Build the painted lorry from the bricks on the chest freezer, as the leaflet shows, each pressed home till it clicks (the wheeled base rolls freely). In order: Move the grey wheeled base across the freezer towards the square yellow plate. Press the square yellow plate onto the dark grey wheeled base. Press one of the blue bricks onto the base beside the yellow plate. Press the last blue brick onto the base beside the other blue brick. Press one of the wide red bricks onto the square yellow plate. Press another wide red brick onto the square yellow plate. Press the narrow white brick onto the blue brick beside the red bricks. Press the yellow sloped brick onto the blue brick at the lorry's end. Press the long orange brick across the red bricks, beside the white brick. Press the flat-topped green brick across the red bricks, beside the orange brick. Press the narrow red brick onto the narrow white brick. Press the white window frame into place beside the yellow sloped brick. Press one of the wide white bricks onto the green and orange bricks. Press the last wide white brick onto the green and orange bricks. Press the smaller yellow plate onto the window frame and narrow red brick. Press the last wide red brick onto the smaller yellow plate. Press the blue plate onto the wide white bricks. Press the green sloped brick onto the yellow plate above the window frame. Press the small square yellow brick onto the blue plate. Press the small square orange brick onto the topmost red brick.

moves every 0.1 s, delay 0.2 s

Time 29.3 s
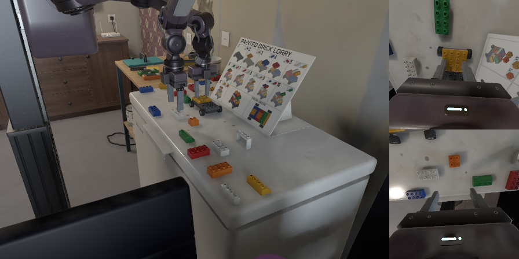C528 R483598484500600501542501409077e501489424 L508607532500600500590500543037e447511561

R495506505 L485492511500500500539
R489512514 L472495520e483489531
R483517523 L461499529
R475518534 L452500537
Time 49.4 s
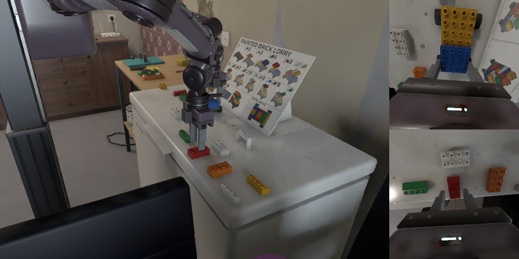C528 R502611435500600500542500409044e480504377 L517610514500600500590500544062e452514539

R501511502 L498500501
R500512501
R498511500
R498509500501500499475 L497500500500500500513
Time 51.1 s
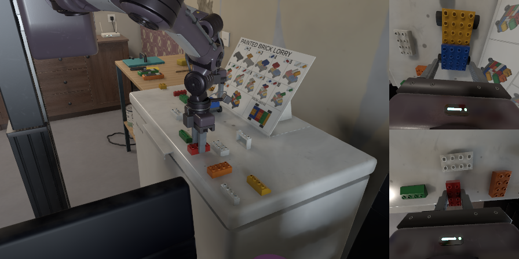C528 R503615436500600501542501409030e481505378 L517607514499600500590501543075e452510542

R505474559499526500500 L489496548499528500500e492481535
R506486565500530501500 L487500557499534500500e488480537
R505495567500531501500 L485501561500538500500e485480536
R505500566500531500500 L483501561500539500500
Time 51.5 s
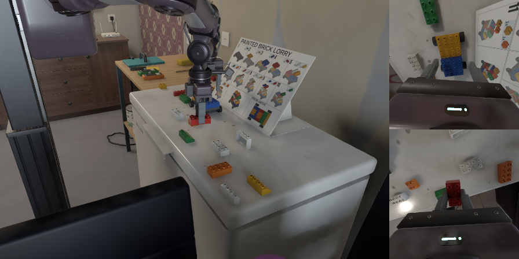C528 R504598452501600500518500402030e491500390 L514599525500600500598500521075e449503555

R504501566501531499500 L484501561500539500500e483489530
R504500566501531499500e511495567 L484504561500539500500e483498528
R505500566500531500500e504489570 L484512561500539500500e484511527
R506501567500531500500e498497568 L486519559500537500500e487518522
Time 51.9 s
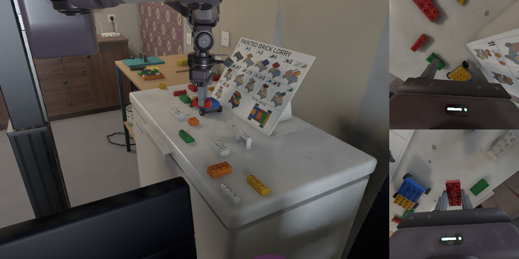C528 R507595486500600500466500406030e501501417 L507600555500600500591500458075e442496571

R506505566501531499500e492508566 L488522550500531500500e490521514
R505510562501529499500e485509565 L490521537500525500500e494519507
R504514551501524499500e481510558 L493515522500516500500e498513502
R503516539501519499500 L496508509501508500500e501508498
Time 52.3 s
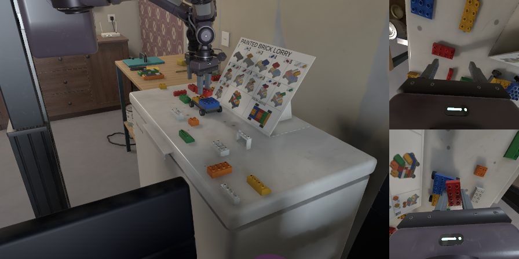C528 R510596515500600500427500432030e501501447 L501607580500600499556500417075e435502581

R502514522501512500500 L498503501
R501509509500506500500
R501508502
R500507499
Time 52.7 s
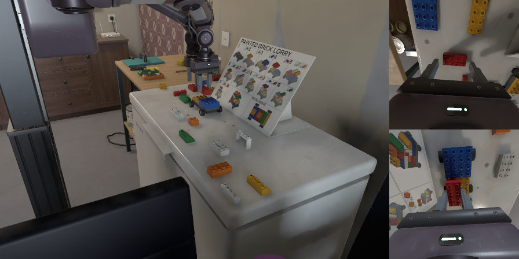C528 R511602534500600500410500455030e493506466 L499611587499600500543500410075e433506582

R499507498
R500506498
R500504497 L499500499
R500502497
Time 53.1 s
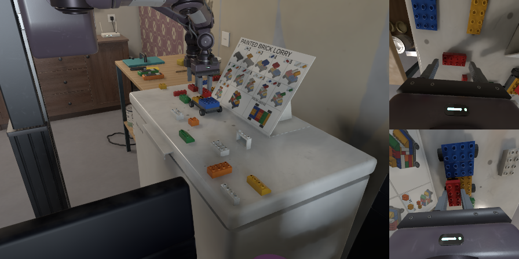C528 R511605534500600500410500457030e492508468 L499611587499600500543500410075e433506582

hold
R499501498
hold
hold
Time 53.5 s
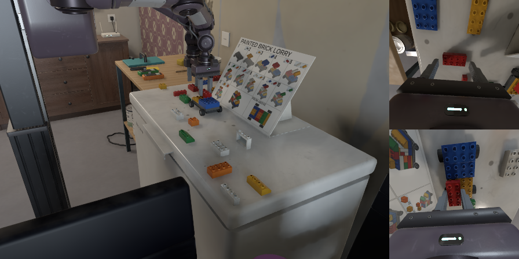C528 R512606534500600500410500457030e492509468 L499611587499600500543500410075e433506582

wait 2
R500500497 L499500498
R500500496 L500501497
hold
L499500498
hold
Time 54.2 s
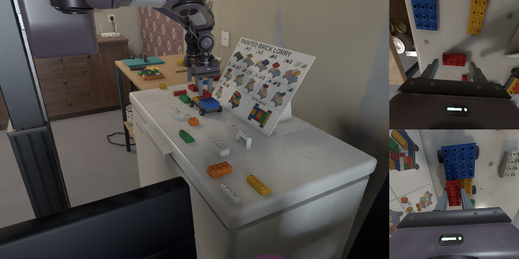C528 R512606534500600500410500457030e492509468 L500611587499600500543500410075e434506582

hold
hold
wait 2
R499501497
R499502496
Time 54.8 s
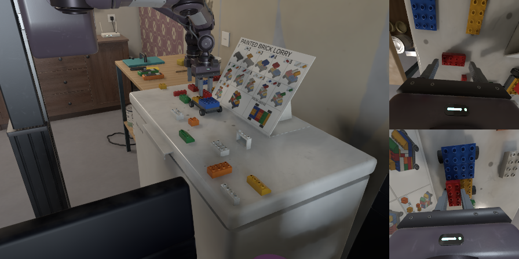C528 R512606534500600500410500457030e492509468 L500611586499600500543500410075e434506582

R499502497
R499502498
hold
R499502499
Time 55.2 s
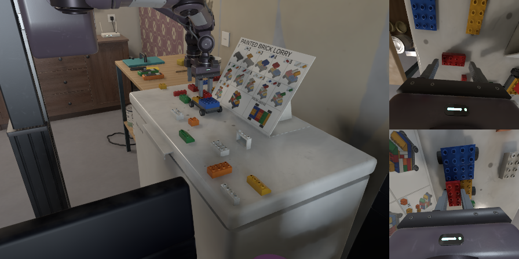C528 R512607533500600500410500457030e493509467 L500611586499600500543500410075e434506582

R499503499
R499503498
R499505498
R499508498
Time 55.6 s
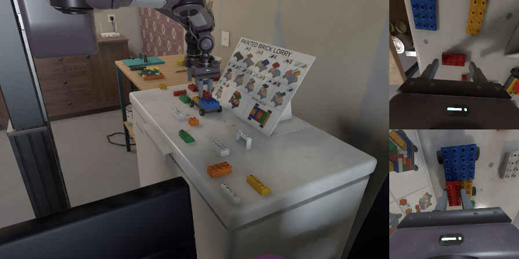C528 R512607533500600500410500457030e493509467 L500611586499600500543500410075e434506582

R499510498
R499512497
R500514497
R500514497
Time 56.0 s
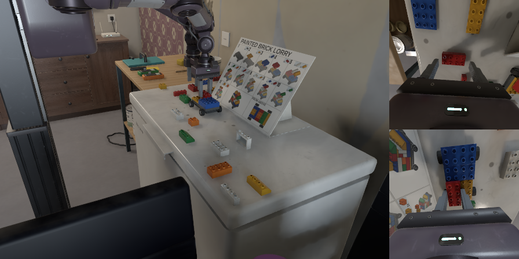C528 R512607533500600500410500457030e492510468 L499611586499600500543500410075e434506582

R500514497
R500515497500500500500
hold
hold
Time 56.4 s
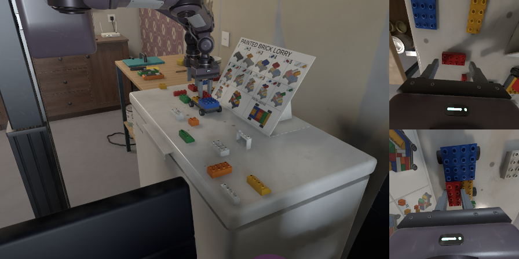C528 R512608533500600500410500457030e492510468 L499611586500600500543500410075e434506582

hold
R500515496
R500512496 L500502500
R500507496 L500504500500500499500
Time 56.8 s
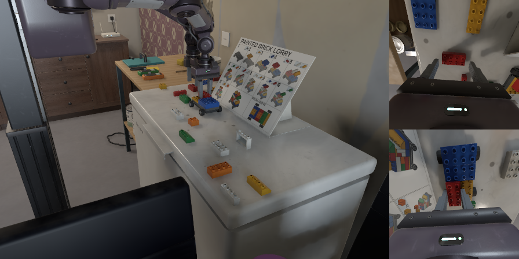C528 R512608534500600500410500457030e492510469 L499611586499600500543500410075e434507581

R500503497 L500506500
R499502497 L500507500
R499501498 L499507500
L498506499
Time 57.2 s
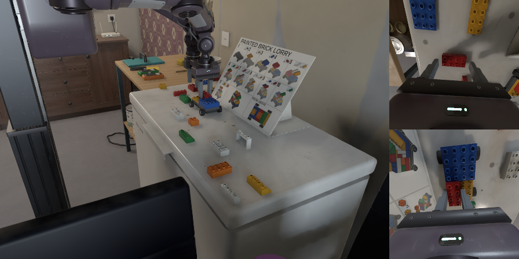C528 R512608533500600500410500457030e492510468 L499613587500600500543500410075e434507582

R499501498500500500513 L498505499500499500476
hold
L499502498
hold
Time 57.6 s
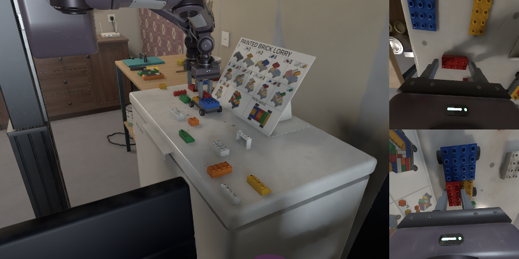C528 R512608533500600500410500457030e493510467 L499615587500600500543500410075e434509582

hold
hold
hold
hold
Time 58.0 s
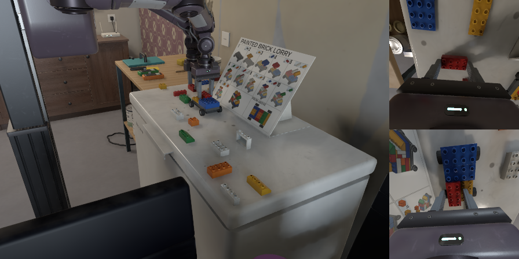C528 R512608533500600500410500457043e493510467 L500616587500600500544500410062e434509582

R499496498 L499496498
R499492497 L499490495
R500484493500502500500 L500479486
R500479486500504500533 L500470475
R500483472500508500500 L501468459
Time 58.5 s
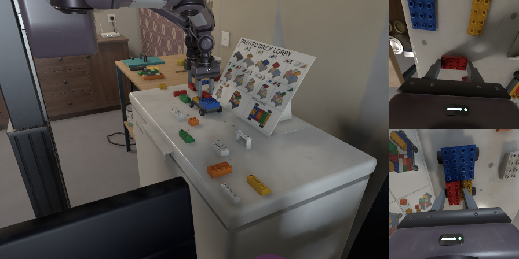C528 R512607533500600500410500457043e493509466 L500614586500600500544500410062e433507582

R501492459500512500500e514491462 L502472445500501500500
R503498446500516500500e514494450 L504478437
R503501439501518500500e513497442 L504484434
R502502435500519501500e508499440 L502492435500500501500
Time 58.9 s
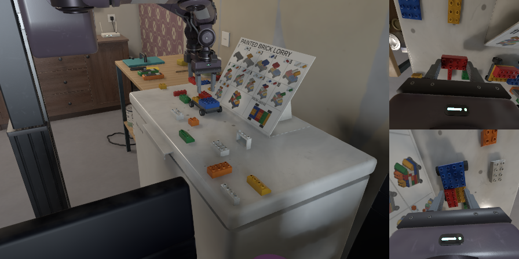C528 R512599522501600500405500468056e499504454 L501600570501600500543500410062e434499582

R502500436500519501500 L502498439
R501500436500520500500 L501505448
R501501436499520500500 L501509460499501500500
R502501437499519500500 L500510476
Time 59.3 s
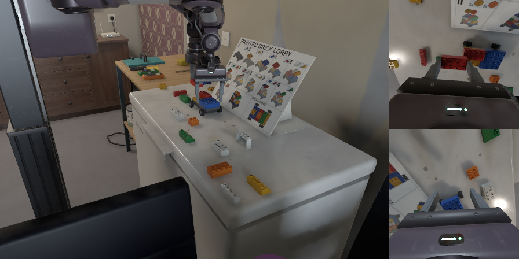C528 R514599495500600501400500496076e502504427 L503596542500600500543500410062e441499572

R502501437500519500500e482497446 L499509490
R501501437500520500500e477497447 L499509498
R502500438500520500500e473499451 L499510500
R502501436499519501500e470499455 L499510501
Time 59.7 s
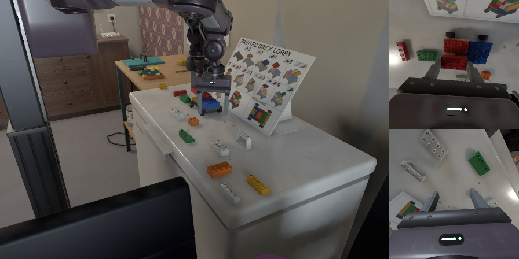C528 R516599466500600501403500526076e496504400 L504599530500600500542500409062e445502566

R502501436499519501500 L499507500
R502501437500520500500 L500505500
R501501437500520500500 L501504500
R501502437499519500500
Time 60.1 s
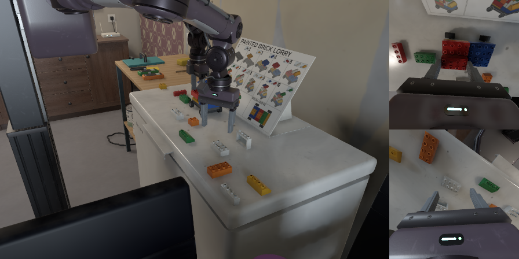C528 R517599438500600500415499553076e482504379 L504603529500600499542500409062e445504565

R502505437499519500500
R502513439500519499500
R502519442500518500500
R501521451499515500500
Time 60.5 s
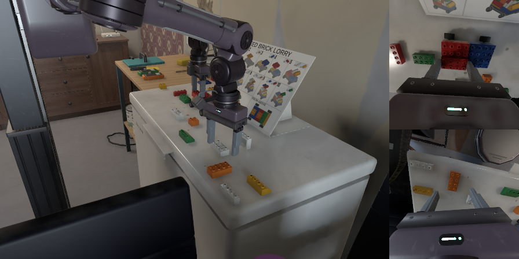C528 R519600410500600500435499576076e466505366 L504604529500600499542500409062e446505564

R501520463499512499500
R500514478500507499500
R499507490500503500500
R499503497
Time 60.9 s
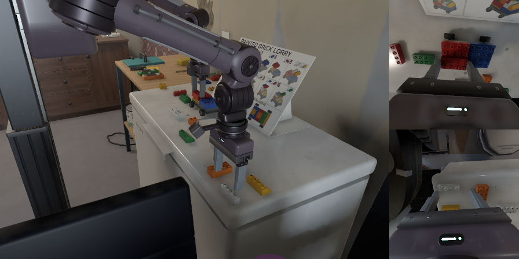C528 R520609388500600500455500589076e459505363 L504604529500600499542500409062e446505564

hold
hold
hold
hold
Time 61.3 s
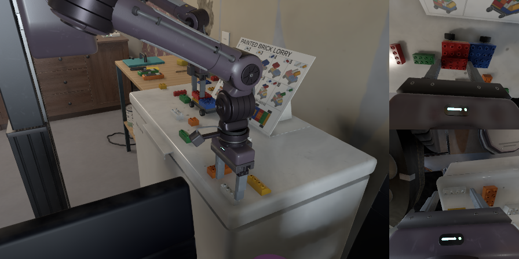C528 R520611385500600500457500590076e459505363 L504604529500600499542500409062e446505564

R498500502
R498500503 L498500502
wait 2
L499501500
hold
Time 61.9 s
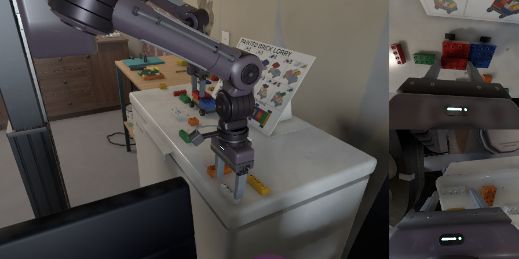C528 R520611386500600500457500590076e459505363 L504604530500600499542500409062e446505564

hold
hold
hold
hold
L499501500500499500500
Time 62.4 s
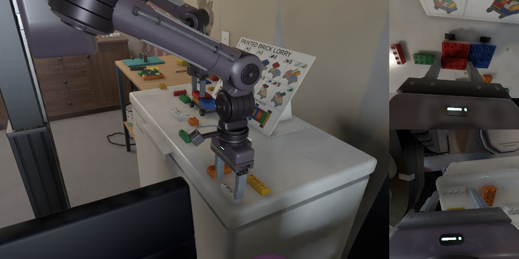C528 R520611386500600500457500590076e459505363 L504604530500600499542500409062e446505564

hold
L499502500
L499502500
L499502500
L499502501
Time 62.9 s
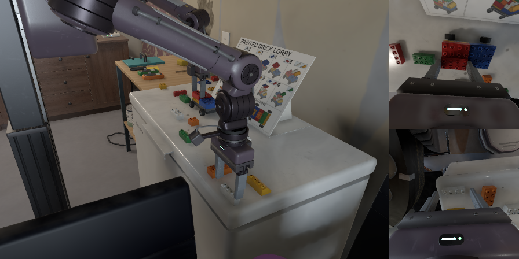C528 R520611386500600500457500590076e459505363 L505604529500600499543500410062e446505564

L498503501
L498503501
L498505500
L499507500
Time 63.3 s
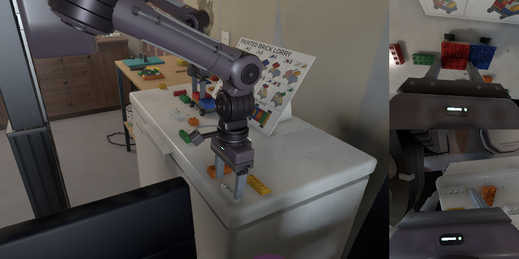C528 R520611386500600500457500590076e459505363 L505605529500600499543500410062e446506564

L498508501
hold
hold
hold
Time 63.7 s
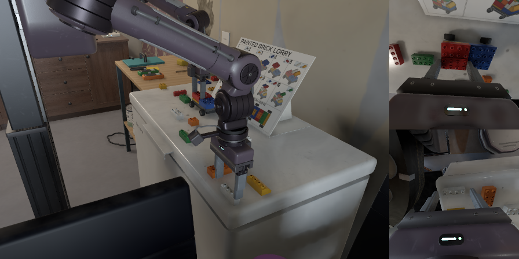C528 R520611386500600500457500590076e460505363 L505605529500600499543499410062e446506563

hold
L498504501
L498502501501500500510
hold
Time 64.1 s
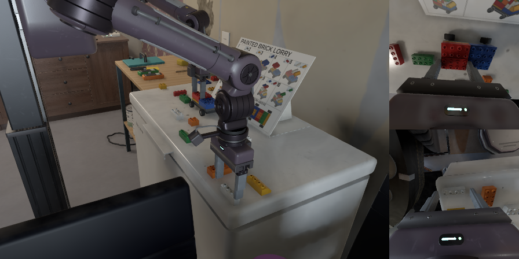C528 R520611386500600500457500590076e460505363 L505605529500600499543499410062e446506563

hold
L498501501
hold
hold
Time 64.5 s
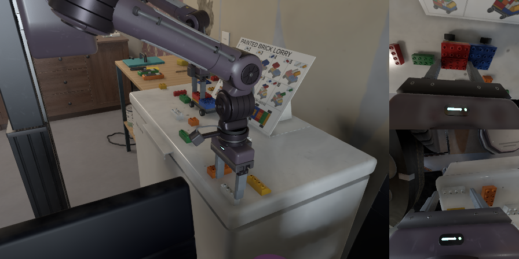C528 R520611386500600500457500590076e460505363 L505605529500600500543500410062e446506563

hold
L499497500
L499493500
L499493500
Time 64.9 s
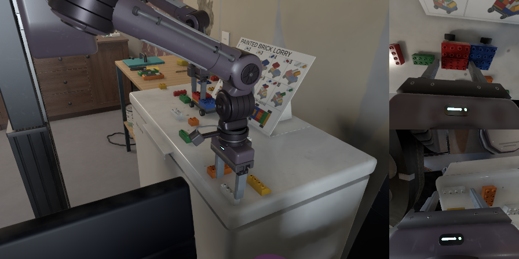C528 R520611386500600500457500590076e460505363 L505605529500600500543500410072e446506563

L498495501
L498497501
L499499501
hold
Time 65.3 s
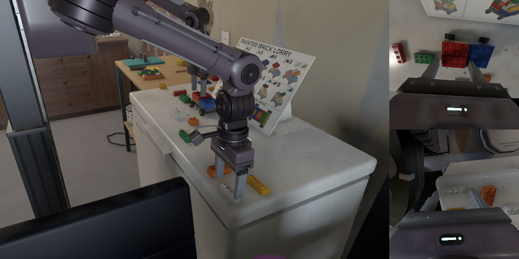C528 R520611386500600500457500590076e459505363 L505603529500600500543500410072e446504564

L499501500500500500466
hold
hold
hold
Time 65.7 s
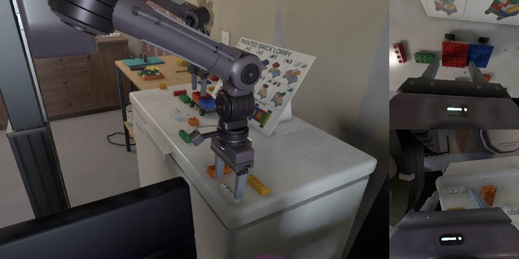C528 R520611386500600500457500590076e459505363 L505602529500600500543500410072e446504564

hold
hold
L498501501
L498503501
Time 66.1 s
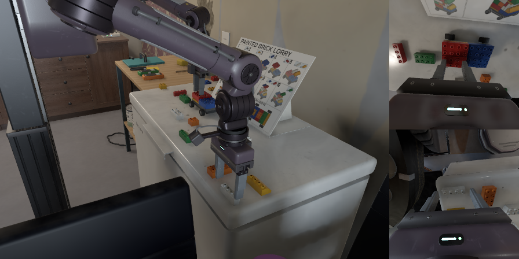C528 R520611386500600500457500590076e459505363 L505602529500600500543500410038e446504564

L499505501
L499506500
L498507500
L498509501
